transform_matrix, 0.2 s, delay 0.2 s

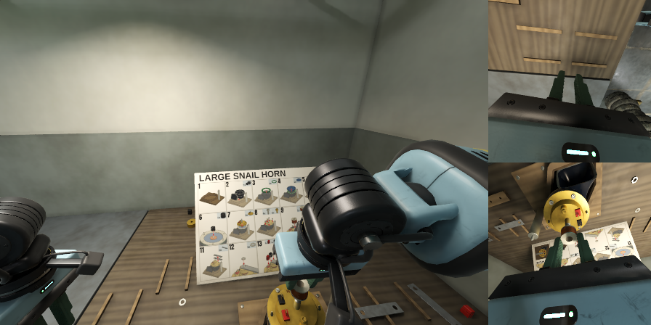R 433 -99 172, 30 3 -95, -9 100 0, 28. L 397 318 102, 0 1 -100, -100 1 0, 20. Base. Camera 218 0 471, 94 0 -34, 0 -100 0
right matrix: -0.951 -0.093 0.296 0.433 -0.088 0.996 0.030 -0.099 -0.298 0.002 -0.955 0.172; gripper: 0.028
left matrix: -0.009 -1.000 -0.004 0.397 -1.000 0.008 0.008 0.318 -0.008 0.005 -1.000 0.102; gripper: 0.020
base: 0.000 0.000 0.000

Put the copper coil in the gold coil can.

right matrix: -0.950 -0.093 0.297 0.434 -0.088 0.996 0.030 -0.100 -0.298 0.002 -0.955 0.161; gripper: 0.022
left matrix: -0.009 -1.000 -0.004 0.397 -1.000 0.009 0.008 0.318 -0.008 0.005 -1.000 0.102
